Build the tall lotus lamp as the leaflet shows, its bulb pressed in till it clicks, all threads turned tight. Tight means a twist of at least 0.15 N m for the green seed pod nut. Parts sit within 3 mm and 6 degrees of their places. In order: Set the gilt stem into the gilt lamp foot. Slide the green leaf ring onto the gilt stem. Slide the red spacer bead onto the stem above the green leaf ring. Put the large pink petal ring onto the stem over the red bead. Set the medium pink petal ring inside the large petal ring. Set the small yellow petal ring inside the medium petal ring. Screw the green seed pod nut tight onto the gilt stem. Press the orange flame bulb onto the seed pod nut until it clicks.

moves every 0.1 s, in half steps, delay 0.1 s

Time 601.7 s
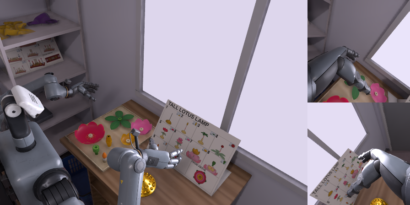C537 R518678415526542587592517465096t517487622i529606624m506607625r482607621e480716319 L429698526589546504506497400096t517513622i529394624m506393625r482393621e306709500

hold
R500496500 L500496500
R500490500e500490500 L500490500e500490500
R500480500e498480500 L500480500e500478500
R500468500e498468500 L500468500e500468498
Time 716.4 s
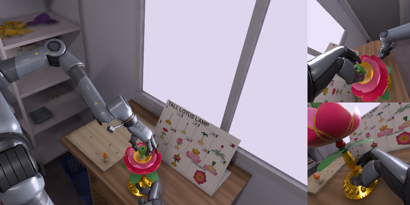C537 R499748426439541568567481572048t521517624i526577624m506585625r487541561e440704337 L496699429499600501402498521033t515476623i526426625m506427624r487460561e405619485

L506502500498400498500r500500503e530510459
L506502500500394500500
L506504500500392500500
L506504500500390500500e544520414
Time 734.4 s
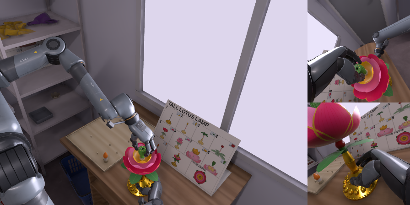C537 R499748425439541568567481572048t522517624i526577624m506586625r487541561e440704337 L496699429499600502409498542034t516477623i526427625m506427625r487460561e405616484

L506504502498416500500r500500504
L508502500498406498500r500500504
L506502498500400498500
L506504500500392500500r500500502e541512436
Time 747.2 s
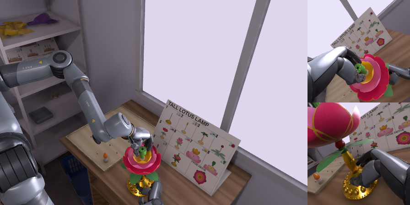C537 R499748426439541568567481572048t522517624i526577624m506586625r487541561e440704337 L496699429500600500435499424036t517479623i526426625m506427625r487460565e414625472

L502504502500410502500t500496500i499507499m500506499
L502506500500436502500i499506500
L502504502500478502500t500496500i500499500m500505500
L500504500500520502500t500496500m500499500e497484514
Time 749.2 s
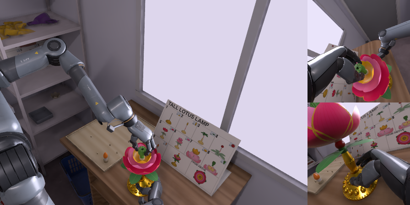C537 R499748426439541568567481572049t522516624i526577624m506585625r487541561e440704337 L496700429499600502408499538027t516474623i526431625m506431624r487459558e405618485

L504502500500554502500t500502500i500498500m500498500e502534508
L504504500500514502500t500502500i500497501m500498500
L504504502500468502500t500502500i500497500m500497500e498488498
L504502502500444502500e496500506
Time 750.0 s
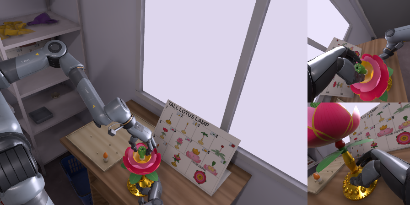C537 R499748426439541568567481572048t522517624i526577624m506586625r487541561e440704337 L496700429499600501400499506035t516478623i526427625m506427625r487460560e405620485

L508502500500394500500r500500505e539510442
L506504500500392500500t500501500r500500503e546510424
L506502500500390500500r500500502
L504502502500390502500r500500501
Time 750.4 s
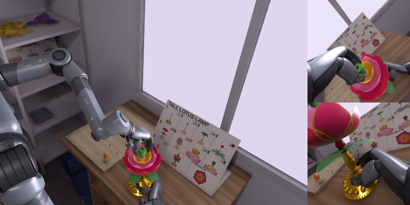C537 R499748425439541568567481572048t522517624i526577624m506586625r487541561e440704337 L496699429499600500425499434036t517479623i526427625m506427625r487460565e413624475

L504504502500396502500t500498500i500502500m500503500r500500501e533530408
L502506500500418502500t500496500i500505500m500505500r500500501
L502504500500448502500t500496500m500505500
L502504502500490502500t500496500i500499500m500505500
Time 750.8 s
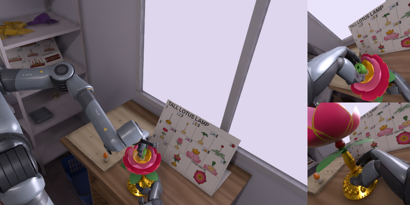C537 R499748425439541568567481572048t522517624i526577624m506586625r487541561e440704337 L497699429500600500483499401031t517477623i526429625m506429625r487460566e419630457

L502504500500530502500t500497501i500499500m500500499
L502504500500570500500t500497500e483470563
L504502500500598500500i500504500m500504499
L504502502500610502500t501493498i499507499m500507499r500500497
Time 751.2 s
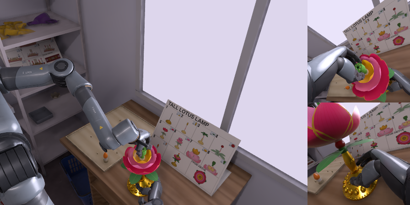C537 R499748425439541568567481572048t522517624i526577624m506586625r487541561e440704337 L496699429499600500453500412029t517474624i526428625m506429624r487460566e418628461

L502502500500602502500t501489497i499509498m500509498e460476580
L502502500500564500500i499507499r500500497
Lt501488497i499508499m500509498r500500497
L504502498498502500500r500500497
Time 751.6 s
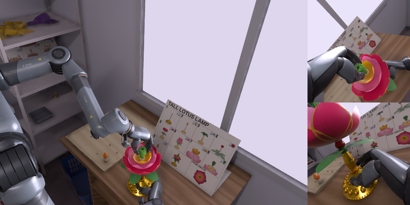C537 R499748426439541568567482572049t522516624i526577624m506585625r487541561e440704337 L496700429499600501411500454026t517473623i526430625m506431625r487460563e411623477

Lt500490497i499507498m500508497r500500497
L502502498498506502500t501488497m500508497r500500497
L502502498500542502500
L502502498500580502500r500499497e472494543
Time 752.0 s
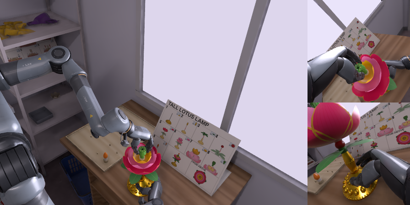C537 R499748426439541568567481572049t522516624i526577624m506585625r487541561e440704337 L496699429499600501409499459026t517473623i526430625m506432625r487460560e411623478

L502502498498598502500
L500504498498602502500t501491498i500506499m500506498e477470523
L500504498498590500500t500497499i500502499m500503499r500500501e492456498
L502502498500570500500t500501500i500499500m500499500r500501502
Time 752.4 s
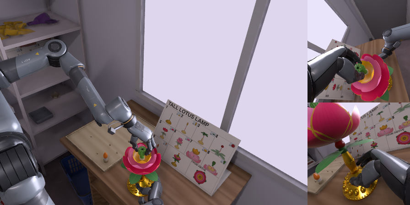C537 R499748426439541568567482572049t522516624i526577624m506585625r487541561e440704337 L496700430499600502404498529026t517473623i526430625m506431625r487459557e405620485

L504502498500560502500t500501500
L504502498498544502500t500502500i500498500m500498500
L504502500498500502500t500502500i500497500m500498500e500506502
L504502502500458502500t500502500m500497500e496490502
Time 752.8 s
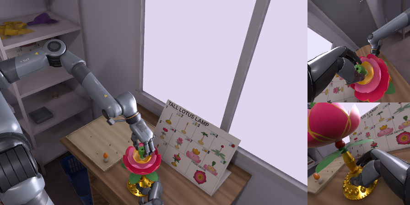C537 R499748426439541568567481572048t522516624i526577624m506585625r487541561e440704337 L496699429499600501421499561031t516476623i526429625m506429625r487460559e405619485

R498520498 L504502500500442500500t500502500i500499500e496506508
L504504500500432498500r500500501
L506504502498416500500t501502500r500500504
L506502500498406500500r500500505
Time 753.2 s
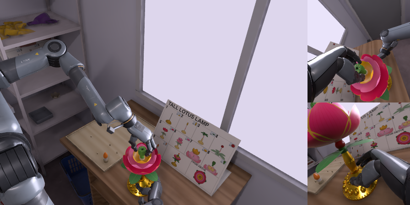C537 R499748426439541568567481572048t522517624i526577624m506586625r487541561e440704337 L495700429499600502402498519035t516478623i526427625m506427625r487460560e405620486

L506502498500398498500e532510456
L506502500500394500500r500500503
L506502500500392500500e544512424
L506502502500390500500
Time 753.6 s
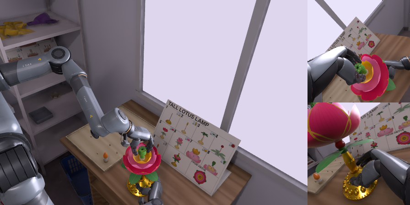C537 R499748426439541568567481572048t522517624i526577624m506586625r487541561e440704337 L496699429499600500416499446036t517479623i526427625m506427625r487460565e411623478

L504504502500390500500r500500501
L502506500500400502500t500496500i500504500m500506499r500500502e533530406
L502506500500426504500i500505500r500500501
L502502500500460502500t500496500m500506500
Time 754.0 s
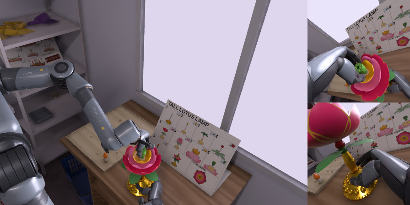C537 R499748426439541568567481572048t522516624i526577624m506585625r487541561e440704337 L496699429500600500477500403032t517478623i526428625m506429625r487460566e419629460

L502504500500504502500t500496500i500499500m500499500
L502504500500544502500i500499500m500499500
L502502500500578502500t500499500i500503500m500503499
L504502500500602500500t500496499i499507499m500507498r500500498e470464587
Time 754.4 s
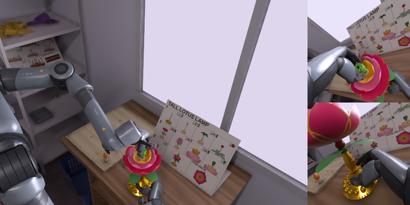C537 R499748426439541568567481572048t522516624i526577624m506585625r487541561e440704337 L496699429499600500465500406029t517474623i526428625m506429625r487460567e419629458

L504504502498610500500t500491498i499508499m500508498r500500497
L502502500498594502500t500488497i499507498m500507498
L500502498500552502500t500488497m500507498r500500497
Li499507498r500500497
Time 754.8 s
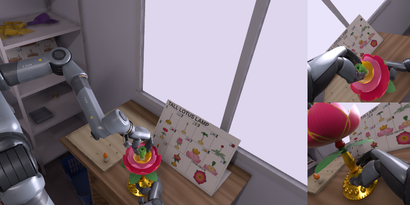C537 R499748426439541568567482572049t522516624i526577624m506585625r487541561e440704337 L496699429499600501412499452025t518473623i526431625m506431625r487460564e412624476

Lm500508498
Lr500500497
Lt499494498i500504499m500505498r500500499
Lt500499500i500501500m500501500r500500501
Lt500501500i500499500m500499500
Lt500502500i500499500m500499500
Lt500502500i500498500m500498500
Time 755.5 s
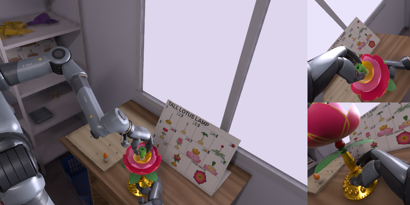C537 R499748426439541568567482572049t522516624i526577624m506585625r487541561e440704337 L496699429499600501411500454027t518473623i526430625m506430625r487460561e411624478

Lt500503500i500498500m500498500
Li500498500m500498500
Lm500498499
L506504502498492500500i500500499
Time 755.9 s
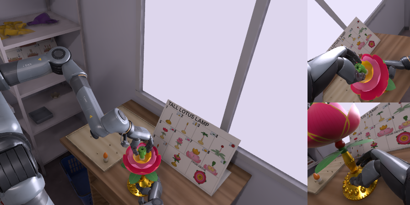C537 R499748426439541568567481572049t522516624i526577624m506585625r487541561e440704337 L496699429499600501411499454032t518476623i526427625m506427625r487460562e411624477

L506504502498476500500i500501500e509496482
L504502502500454500500t500501500r500500501
L504502502500432500500t499502500m500501500r500500502
L506504502500418500500r500500503
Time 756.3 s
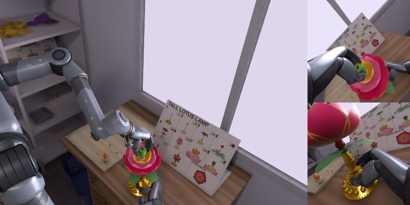C537 R499748426439541568567482572049t522516624i526577624m506585625r487541561e440704337 L496699429499600500421499439034t518477623i526427625m506426624r487460562e413624474

L506504502500412502500e530522421
L502504502500418502500t499497501i500505500m500503501r500500503
L502502500500436500500t499491501i499510500m500509501
L502504502502458502500t499490500i500501500m500512500
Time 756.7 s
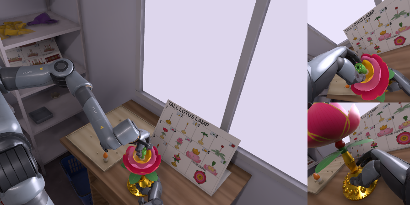C537 R499748426439541568567481572048t522516624i526577624m506585625r487541561e440704337 L496699429499600499471499404034t517478623i526428625m506427624r487460565e419629459

L502504502500480502500t500495498i500503498m500502498
Lt502483494i499509497m500506496r500500498
L502504500500500500500t504470488i499517495m500513493r500500497
Lt504467486i498519494m500516493
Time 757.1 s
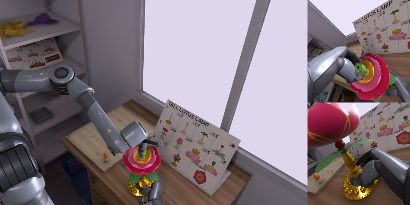C537 R499748426439541568567481572049t522516624i526577624m506585625r487541561e440704337 L496699429499600499491499400026t516473623i526430624m506430625r487460566e420631453

Lt505466486i498522494m500518493r500500497
L502502502t505467486r500500497
L502502502500518502500
L504502500500560502500r500500497
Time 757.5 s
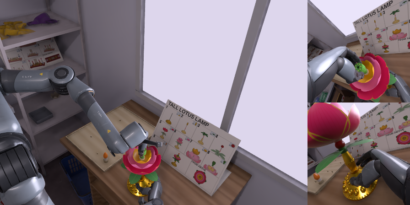C537 R499748426439541568567481572049t522516624i526577624m506585625r487541561e440704337 L496699429500600500491500400024t516471623i526431625m506432624r487460562e420631453

L502502500500580500500e480466573
L502502500498550500500
L504502500500516502500t504470488i498520494m500515494r500499498
Lt503466485i498522493m500516493
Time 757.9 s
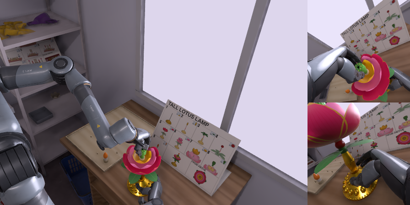C537 R499748426439541568567482572049t522516624i526577624m506585625r487541561e440704337 L496699429500600500453500412024t518471623i526430625m506432624r487460559e417627464

L504502498r500499498
L504502498498518500500m500517493r500499499
L506502500498560500500r500499499
L504502500500578500500
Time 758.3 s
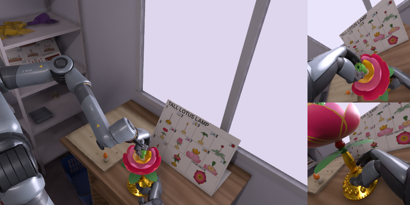C537 R499748426439541568567482572049t522516624i526577624m506585625r487541561e440704337 L496700429499600500448500415024t517471623i526430625m506432624r487458557e417626465

L504502498500550500500
hold
hold
L504502498500546502500e483488529
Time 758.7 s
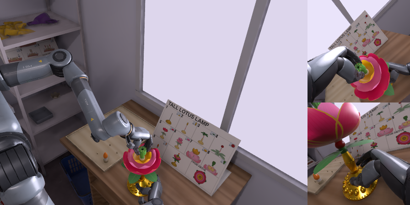C537 R499748426439541568567482572049t522516624i526577624m506585625r487541561e440704337 L496700429499600501421500439024t517471623i526431625m506432624r487458557e413625474

L504502498500584502500
L504500498500564500500
L504500498498526500500
hold
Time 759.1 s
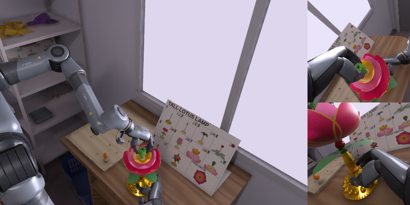C537 R500748426439541568567482572049t522516624i526577624m506585625r487541561e440704337 L496700430499600501404500473024t518471623i526431625m506432625r487458557e409623481

hold
L504502496500546502500e487488515
L502502496500584502500
L502500496500564500500
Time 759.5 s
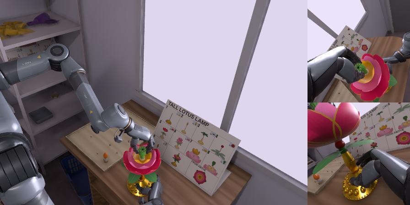C537 R500748426439541568567482572049t522516624i526577624m506585625r487541561e440704337 L496700430499600501401499488024t518472623i526431625m506432624r487458557e407622483

Lt501466485r500499500
L502500494498506500500
hold
hold
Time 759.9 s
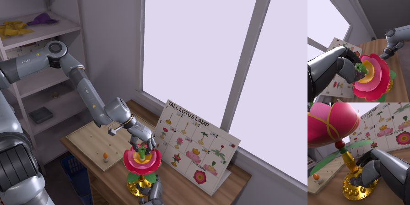C537 R500748426439541568567482572049t522516624i526577624m506585625r487541561e440704337 L496700430500600501401499516023t518472623i526431625m506432625r486457557e405621486

L502502494500528502500e500480494
L502502496502554502500
L502502496500562502500
L502502496500550502500
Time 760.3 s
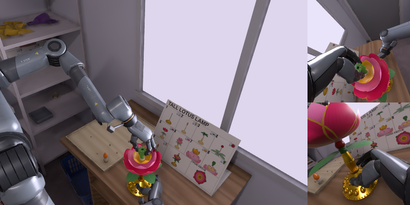C537 R500748426439541568567482572049t522516624i526577624m506585625r487541561e440704337 L496700430500600502406499534023t518472623i526431625m506432625r486457557e405619486

hold
L500502494500508502500
hold
hold
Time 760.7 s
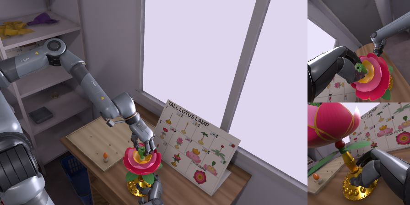C537 R500748426439541568567482572049t522516624i526577624m506585625r487541561e440704337 L496700430500600502415499553023t518472623i526431625m506432624r486457557e405619485

Lt499482494i499511497m500508497
Lt501500500i500499500m500501500
Lt500501500m500499500
L500502496t500501500i500498500m500498500
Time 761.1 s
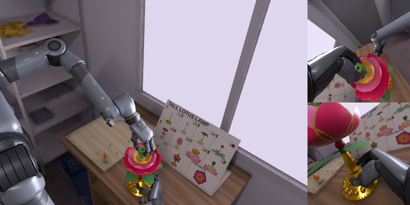C537 R500748426439541568567482572049t522516624i526577624m506585625r487541561e440704337 L496700430500600502416499554025t518473623i526431625m506432625r486457557e405619485

Lt501501500i500497500m500498500
Lt501501500i500497500m500498500
Lt500506500i500496500m500495500r500501504
Lt499505500i500499500m500495500r500501505
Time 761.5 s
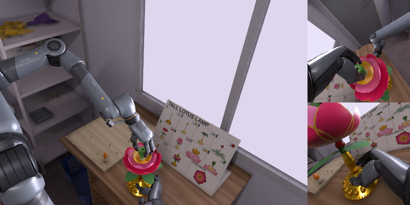C537 R500748425439541568567481572049t522516624i526577624m506585625r487541561e440704337 L496699429499600502416499554030t518475624i526428625m506429625r486457557e405619485

Lt499503500m500497500r500501505
Lt499501500m500501500r500501505
L504502502500488500500t499500500r500501504e500484494
L504502502500466500500r500501504
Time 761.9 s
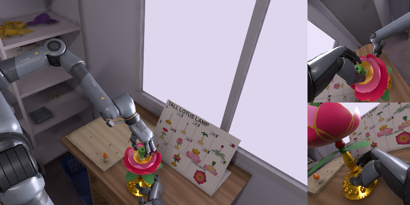C537 R500748425439541568567481572049t522516624i526577624m506585625r487541561e440704337 L496699429499600502416498554037t518480624i526427625m506425625r487458563e405619485

L502504500500442500500e500506502
L504504500498422500500e503546510
L506502502498406498500
L506502502498396498500
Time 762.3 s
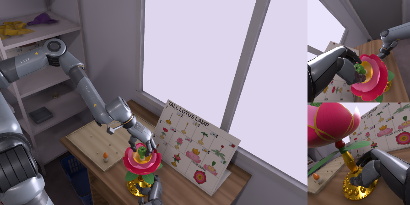C537 R500748425439541568567481571049t522516624i526577624m506585625r487541561e440704337 L495700429498600501402498517037t517480624i526427625m506426625r487459566e405620485

L506502498498392500500e539512444
L506502498500392500500
L506502500500390500500e544516416
L504504502500390502500
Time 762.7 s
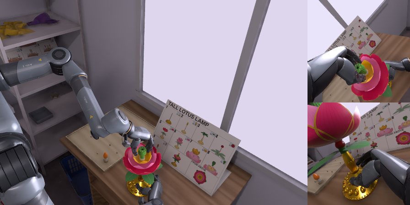C537 R500748425439541568567481572049t522516624i526577624m506585625r487541561e440704337 L496699429499600500418499442037t517480624i526427625m506427625r487459566e412625475

L502504502500396502500t500496500i500505500m500505500e535526406
L502504500500418502500t500491500i499510500m500510500
L502504500500444502500t500490500i499507500
L500504500500472502500t501492498i500505498m500503498r500500499
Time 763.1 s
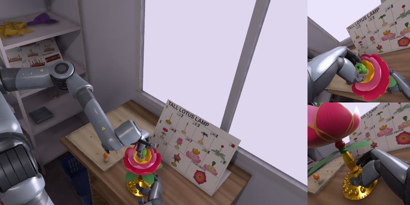C537 R500748425439541568567481572049t522516624i526577624m506585625r487541561e440704337 L496699429500600500478500402030t517476624i526429625m506430625r487459566e419630457

Lt502480493i499510496m500508495r500500497
Lt504467486i499517494m500515492
Li499518494r500500497
Lt505467486i498521493m500518493r500500497
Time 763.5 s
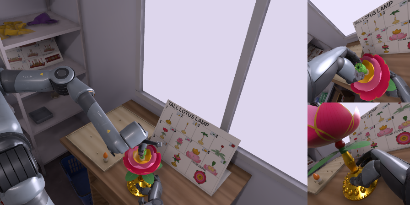C537 R500748425439541568567481572049t522516624i526577624m506585625r487541561e440704337 L496699429500600500491500400024t516472623i526431624m506432624r487459564e420632453

Li498522493
L502504500498514502500r500500497
L504502500500554502500t505467486
L504502500500580502500r500500497e483468569
